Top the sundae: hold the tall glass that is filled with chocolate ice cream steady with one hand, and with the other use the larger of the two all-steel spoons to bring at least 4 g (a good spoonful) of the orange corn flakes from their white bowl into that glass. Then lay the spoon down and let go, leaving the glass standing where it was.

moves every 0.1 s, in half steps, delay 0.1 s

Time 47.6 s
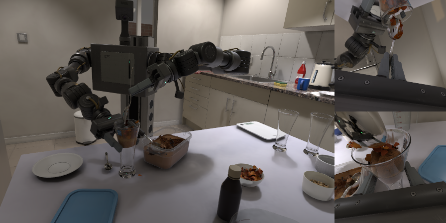C517 R476576390574538444439500420060e384546476 L474537403419544461516452414007e578512470

hold
hold
L509488500499498498500
L522476499495498496500
L554472499490496490500
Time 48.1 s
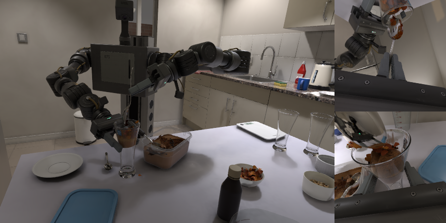C517 R476576390574538444439500420060e384546476 L474536403420545461516452414007e578512470

L582478497484494483500
L606490496481490481500
L615500495478490480500
L617506494477490478500
L617506494477490478500
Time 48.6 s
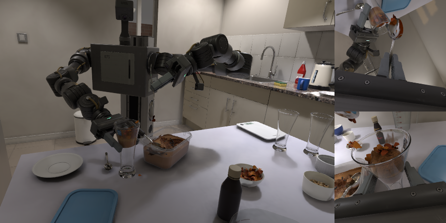C517 R476576390574538444439500420060e384546476 L494532402428548450514440421007e585516481

L617510494479490477500e524542553
L615518495479490477500e519546553
L611532496479492477500e516552551
L605544494480492479500e515552558
L597560496481492481500
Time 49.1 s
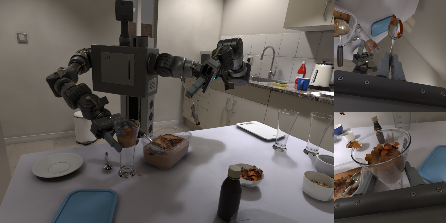C517 R476576390574538444439500420060e384546476 L523536401442550436506424435007e591527494

L588574496483492484500
L575584496485492485500
L566592497486494487500e503544553
L558596499489494488500e500542547
L556598500488496490500e498540544
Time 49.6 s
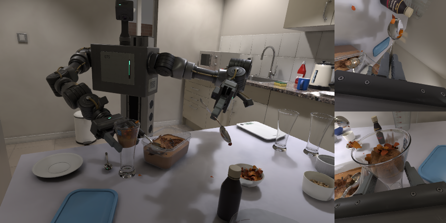C517 R476576390574538444439500420060e384546476 L543554400452548426499416446007e593538509

L552594500490496490500e497534542
L549588499491496491500e496530531
L538568500492496493500e495524521
L525546500495496496500e497516515
L512520501
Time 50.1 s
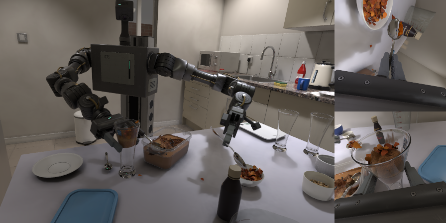C517 R476576390574538444439500420060e384546476 L556576400459545421494412453007e592546517

hold
hold
hold
hold
hold
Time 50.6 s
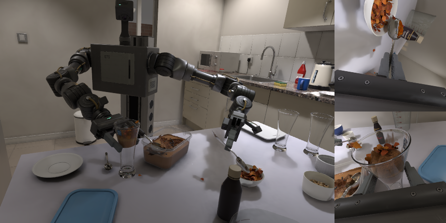C517 R476576390574538444439500420060e384546476 L557579400460545420493412454007e592547518

L500506500
L500514500498500501500
L500528500496500502500
L501538502497498504500
L510538506
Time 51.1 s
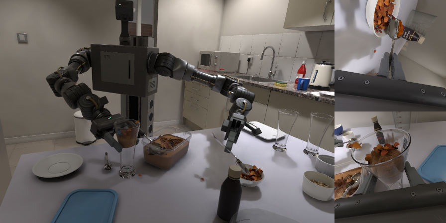C517 R476576390574538444439500420060e384546476 L557582400460544420494411454007e592548518

L519532510500500500500
L526520515505506488500
L529512516511510478500
L523504513517514468500e511452478
L513502507517516464500e509452466
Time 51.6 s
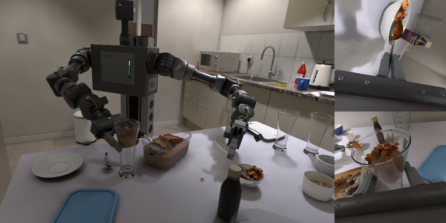C517 R476576390574538444439500420060e384546476 L562589403460548422488413453007e592546519

L506500503518518461500e506452456
L505502502517516464500
L507502496517516464500
L507502496517514464500
L500502509516514467500
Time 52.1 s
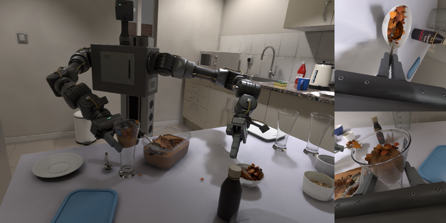C517 R476576390574538444439500420060e384546476 L565589403468570436456429445007e594535510

L492500520514514467500
L501500506514514467500
L510500485514514467500
L506500494515514469500
L495500516514512470500
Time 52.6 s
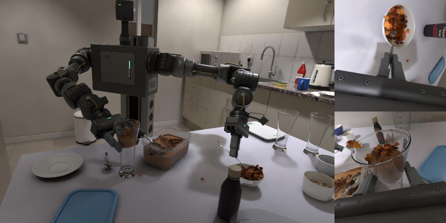C517 R476576390574538444439500420060e384546476 L565589404483584449433452444007e592528499

L498500510513512468500
L507504487513514466500
L501506493514514467500
L490506512513512466500
L490496512511512465500
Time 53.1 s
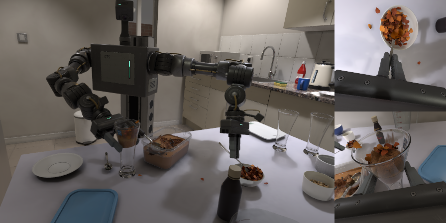C517 R476576390574538444439500420060e384546476 L566590404501592461417479448007e588523487

L499486494509512466500
L497474486505510468500
Re502500499 L491466491502508470500e472466456
L488466499500506475500e480460470
L493472499500504482500e485462481
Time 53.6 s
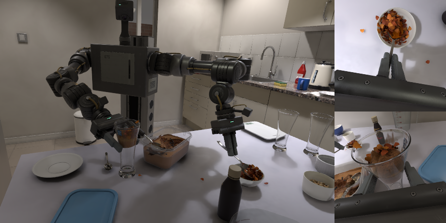C517 R476576389574538444440500420060e384546476 L564587404524591465411506456007e582518475

L498486501500502491500e490474490
hold
hold
hold
hold
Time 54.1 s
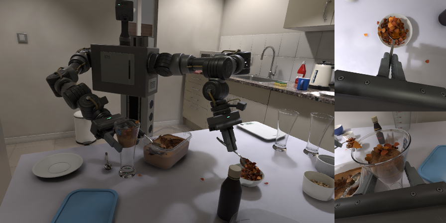C517 R476576390574538444439500420060e384546476 L563583404530588465411513457007e580512473

hold
hold
L492488498
L482472491498504501500e491478491
L467444481498508501500e480452483
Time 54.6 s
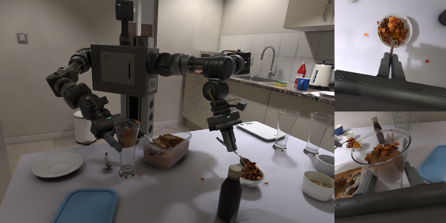C517 R476576390574538444439500420060e384546476 L563583404530589465411513457007e580512472

L455422474498510501500e471430479
L444406471499510503500e462422475
L438402469499510503500e459420479
L433404472499514503500e457428480
L427410478499516503500e455428483
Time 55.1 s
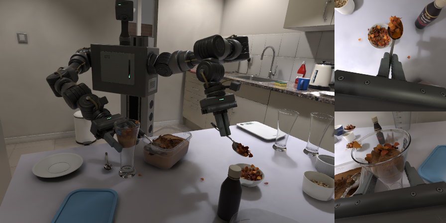C517 R476576390574538444440500420060e384546476 L552564398526589462407511464007e573496468

L414424487499518503500
L402436498498520505500
L389458513498524505500
L385474522498526505500
L384492532498526505500e467472486
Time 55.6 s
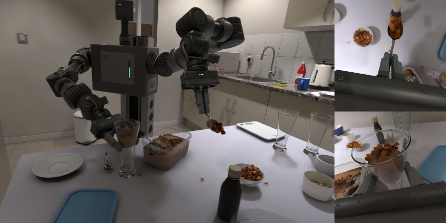C517 R476576390574538444440500420060e384546476 L530547395517589457403508479007e563482464

L383502535497526506500e466474487
L383508540497526506500e462476484
L384508541499526507500e457480480
L382508542499526507500e451478476
L383508540499526507500e448480475
